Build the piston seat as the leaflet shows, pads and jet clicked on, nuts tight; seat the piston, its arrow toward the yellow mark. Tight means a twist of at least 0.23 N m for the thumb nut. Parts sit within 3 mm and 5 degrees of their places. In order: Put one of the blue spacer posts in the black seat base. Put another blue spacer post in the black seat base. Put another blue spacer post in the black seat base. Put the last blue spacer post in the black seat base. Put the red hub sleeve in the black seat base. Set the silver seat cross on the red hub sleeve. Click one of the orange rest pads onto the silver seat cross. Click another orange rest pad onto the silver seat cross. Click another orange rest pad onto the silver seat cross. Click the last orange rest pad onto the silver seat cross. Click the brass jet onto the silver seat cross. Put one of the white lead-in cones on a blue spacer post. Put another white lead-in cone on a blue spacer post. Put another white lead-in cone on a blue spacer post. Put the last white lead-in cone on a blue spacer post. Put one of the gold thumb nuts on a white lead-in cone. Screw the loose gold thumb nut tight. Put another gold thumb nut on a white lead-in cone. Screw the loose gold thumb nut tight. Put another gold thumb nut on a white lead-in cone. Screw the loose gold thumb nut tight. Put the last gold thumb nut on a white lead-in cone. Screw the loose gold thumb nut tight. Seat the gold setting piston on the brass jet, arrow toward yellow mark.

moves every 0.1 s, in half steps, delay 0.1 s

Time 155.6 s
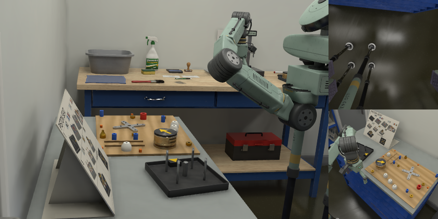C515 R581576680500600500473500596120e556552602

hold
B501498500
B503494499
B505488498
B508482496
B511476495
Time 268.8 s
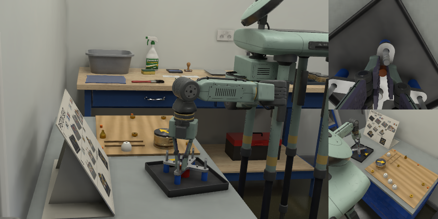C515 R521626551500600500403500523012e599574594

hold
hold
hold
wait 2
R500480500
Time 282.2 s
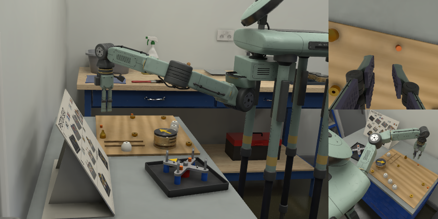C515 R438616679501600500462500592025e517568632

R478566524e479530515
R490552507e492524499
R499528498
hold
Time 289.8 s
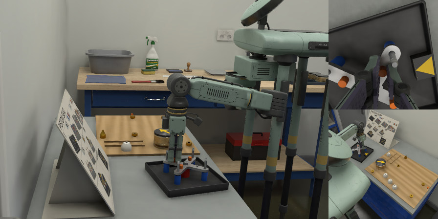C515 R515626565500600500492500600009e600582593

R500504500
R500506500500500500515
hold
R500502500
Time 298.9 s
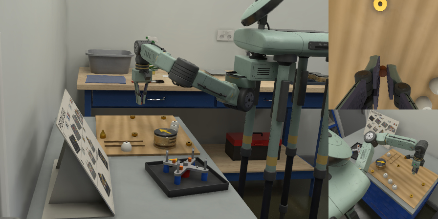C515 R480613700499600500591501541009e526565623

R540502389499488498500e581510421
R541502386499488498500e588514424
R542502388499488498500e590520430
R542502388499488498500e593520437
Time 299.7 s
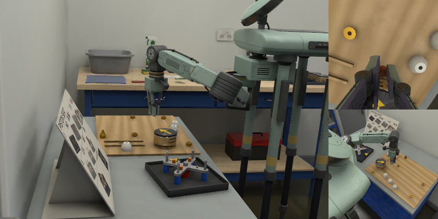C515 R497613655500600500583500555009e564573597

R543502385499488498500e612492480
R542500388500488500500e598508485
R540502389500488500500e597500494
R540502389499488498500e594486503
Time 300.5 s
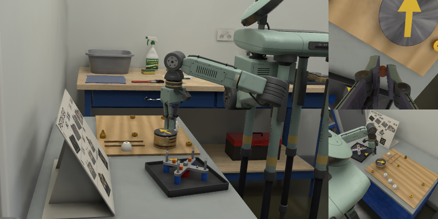C515 R514613611500600501573500568009e599573595

R540500389499488498500e552480517
R540500389499488498500e542486514
R540500389498488501500e533502508
R541500386498488501500e525510504
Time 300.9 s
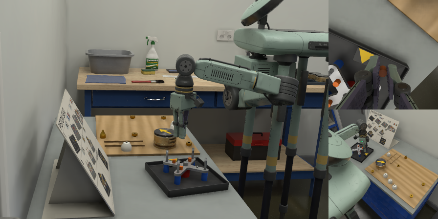C515 R523613589500600501567499574009e609571597

R541500386497486500500e516512501
R540502392499488498500e507508500
R536502400497490500500e502504499
R528502423497492500500e500502500
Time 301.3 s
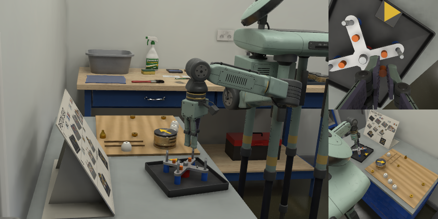C515 R531613566500600501561499579009e613574598

R519500444497494500500
R508500474
R501500492
hold
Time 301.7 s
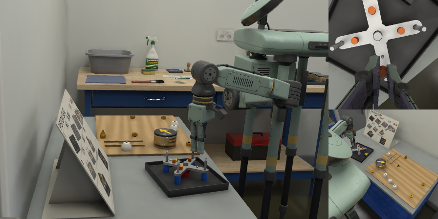C515 R535614557500600500558500581009e613574597

hold
R500500500
R500504500
R500520500
R498540501
R498550501
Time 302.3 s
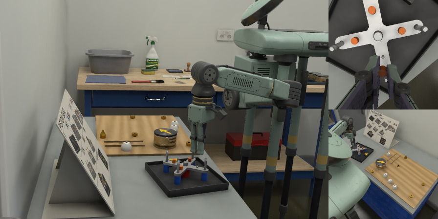C515 R535616557500600500558500581009e613576597

R498550501e509518499
R500538500e506516498
R501528502e507512500
R500522500
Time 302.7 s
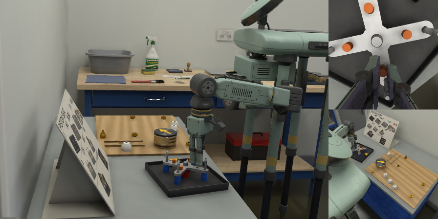C515 R535625557500600500558500581009e614579596

R500520500
R500512500
R500512500
hold
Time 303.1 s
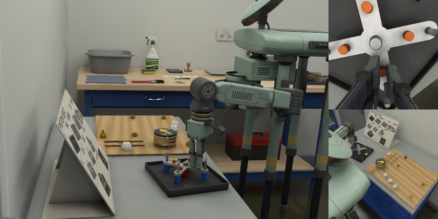C515 R535627557500600499558501581009e615581596

hold
R500506500
R500502500
R500496500
R500492500
hold
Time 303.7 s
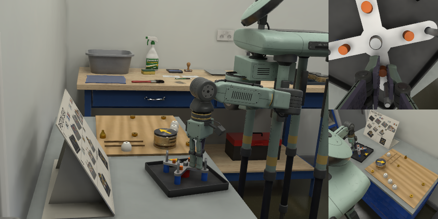C515 R535627557500600500558500581009e615581596

R500494500
hold
hold
R500504500
R500506500500498500516
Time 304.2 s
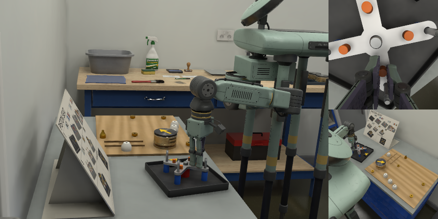C515 R535626557500600500558500581009e614581596

R500506500
hold
hold
hold
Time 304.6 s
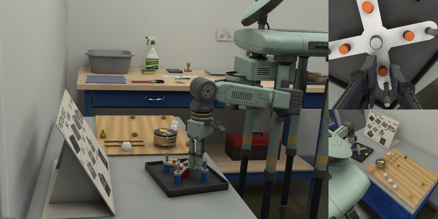C515 R535627557500600500557500582025e614581596

hold
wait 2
R500480500
R498456501e496474505
R497430502e490460507
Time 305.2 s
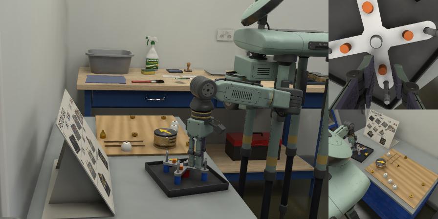C515 R535623557500600500557500582025e614579597

R495418506500500500516e485458506
R481430519e478464504
R463452537500498500500e474472502
R441482558500494500500e466482497
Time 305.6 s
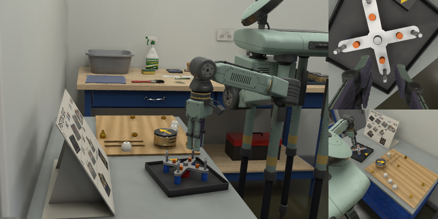C515 R532610559500600500557500582036e612573597

R427496573502492499500e459488495
R421506582502492499500e451488494
R420508580500494500500e448492493
R418506582500494500500e442492495
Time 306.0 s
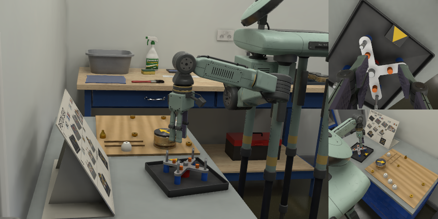C515 R515609576501600499553500585041e601569596

R418506582501494502500e438492496
R420506583501492502500e436490500
R418506584501492502500e430490502
R420506580500494500500e425490505
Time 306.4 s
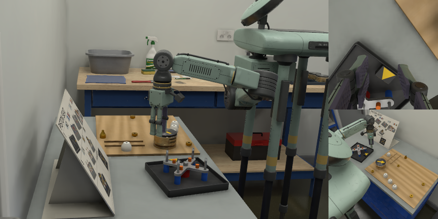C515 R500610591500600500549500587041e590567596

R418506582500494500500e420492509
R418506582501492502500e418492513
R420506583501492502500e417492518
R418506582501494502500e415494522
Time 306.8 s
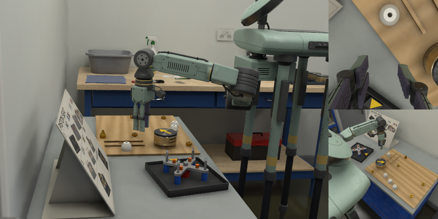C515 R482612609501600500544500590041e570565598

R418506584500494500500e411496527
R418506582500492500500e412498532
R418506584500492503500e411500537
R420508580500494503500e415502542
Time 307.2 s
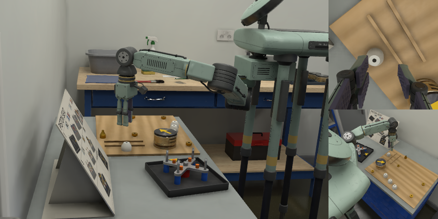C515 R465613626501600500539500592041e551564605

R420508580501494502500e415500550
R420510580500492500500e416506554
R425516577498490501500e421512555
R437536563e437522543
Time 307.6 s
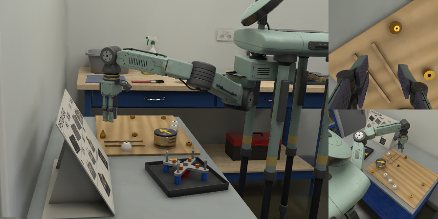C515 R448615643501600500534500594041e533565616

R454554546e456528527
R473556524501500502500e475526510
R490546510
R498526501
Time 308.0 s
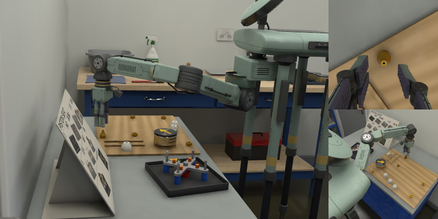C515 R442625649501600500533500594041e526570619

hold
hold
R500500500
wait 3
R500502500
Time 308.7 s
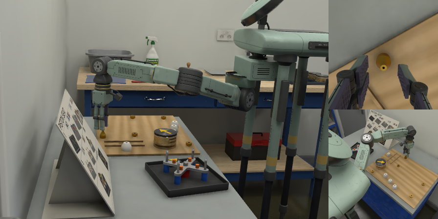C515 R442627649500600500533500594041e527571619

hold
hold
hold
R502510499
R503524500
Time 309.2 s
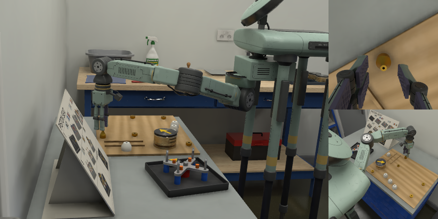C515 R442627649500600500533500594041e527572619

R503538500
R500544500
R500536500
R500524500
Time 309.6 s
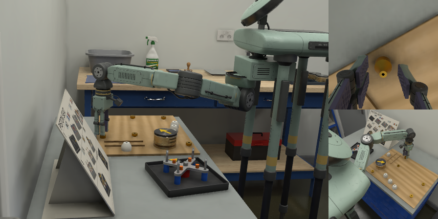C515 R442635649500600500533500594041e526576617

R500510500
hold
R500502500
R500502500500500500473
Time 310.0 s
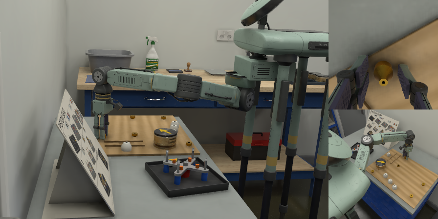C515 R442637649500600500533500594041e526577617

hold
hold
hold
hold
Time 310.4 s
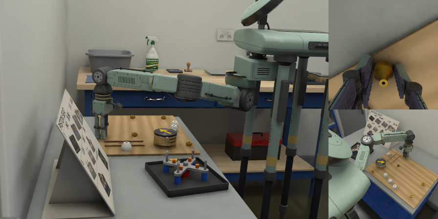C515 R442637649500600500533500594025e526577617

hold
hold
hold
R500478500e501484504
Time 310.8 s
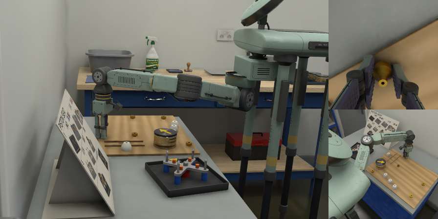C515 R442637649500600500533500594024e526577617

R502452499e505470506
R502420499e505460511
R505404494e508456511
R519410479e523458498
